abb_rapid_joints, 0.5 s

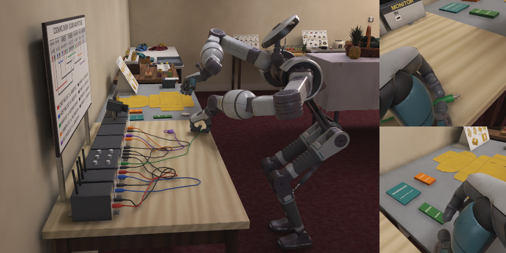R joints 151 39 -113 129 -119 96 -16, 699 -124 153, 46 20 -86, 41 -91 0, 5, tips 24 40 133, 26 77 135, 9 54 93. L joints 122 68 -99 127 67 -41 52, 627 152 -1, -12 -31 -94, -93 37 0, 0, tips 25 -42 133, 27 -70 136, 8 -54 93. Torso joints 292. Base. Camera 864 2251 702, -8 -95 -30, -100 8 0
T_ROB_R: MoveAbsJ [151.3,39.3,-113.2,129.2,-119.0,96.3,-15.6], vmax, fine, tool0;
T_ROB_R: g_MoveTo 5.5;
T_ROB_R: Set_thumb [23.7,39.6,133.5];
T_ROB_R: Set_index [26.2,77.2,135.5];
T_ROB_R: Set_middle [8.9,53.8,92.9];
T_ROB_L: MoveAbsJ [121.8,68.0,-99.5,127.2,66.8,-40.9,52.2], vmax, fine, tool0;
T_ROB_L: g_MoveTo 0.0;
T_ROB_L: Set_thumb [24.6,-42.0,133.1];
T_ROB_L: Set_index [27.1,-69.8,136.0];
T_ROB_L: Set_middle [8.3,-54.3,92.7];
Set_torso [291.9];
Set_base [0.0,0.0,0.0];

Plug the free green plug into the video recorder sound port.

T_ROB_R: g_MoveTo 6.0;
T_ROB_R: Set_thumb [23.6,40.2,133.0];
T_ROB_R: Set_index [25.9,76.8,135.4];
T_ROB_R: Set_middle [8.9,53.9,93.1];
T_ROB_L: MoveAbsJ [122.4,68.3,-98.9,127.6,67.9,-41.7,51.9], vmax, fine, tool0;
T_ROB_L: g_MoveTo 0.3;
T_ROB_L: Set_thumb [26.6,-60.4,122.8];
T_ROB_L: Set_index [31.0,-51.0,123.7];
T_ROB_L: Set_middle [8.3,-53.6,85.0];
Set_base [0.0,0.1,0.0];
